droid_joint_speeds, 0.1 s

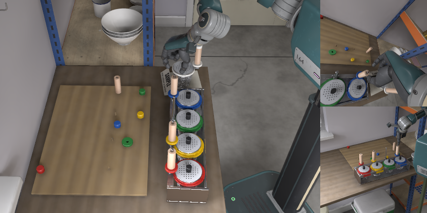R joints 113 59 -115 138 65 -101 128, 417 -223 224, 1 1 -100, 62 -79 0, 20, tips 15 22 124, 16 72 125, 6 43 72, -10 40 62, -21 39 57. Torso joints 775. Base. Camera 829 629 1047, -27 -63 -73, -92 38 1

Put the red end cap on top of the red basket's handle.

[0.06, 0.03, 0.13, 0.02, 0.13, -0.10, -0.06, 0.78, 0.000, 0.000, 0.000, 0.000, 0.000, 0.000, 0.000, 0.000, 0.000, 0.000, 0.000, 0.000, 0.000, 0.000, 0.000, 0.001, 0.000, 0.000, 0.00]
